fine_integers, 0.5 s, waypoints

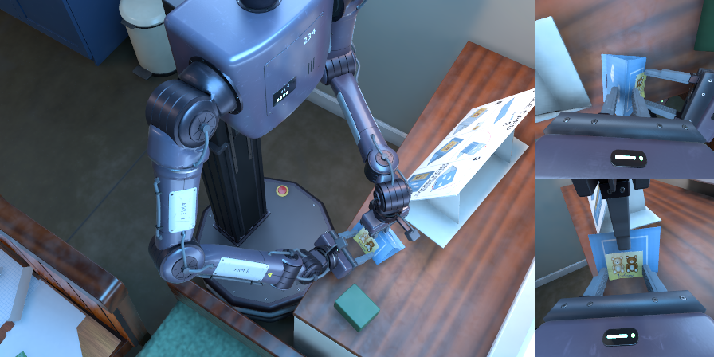R 356 10 22, 25 83 -50, 95 -30 -2, 62. L 375 57 61, 1 0 -100, -32 -95 0, 25. Base. Camera 567 -520 1425, -33 33 -88, 75 66 -4
35590,980,2202,-18585,-13495,-10609,6206,37498,5718,6131,-30999,5042,-89,2493,0,0,0

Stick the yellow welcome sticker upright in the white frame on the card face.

35635,877,2121,-18681,-13484,-10781,6241,37476,5750,6074,-30994,5130,-19,2400,-68,6,-1
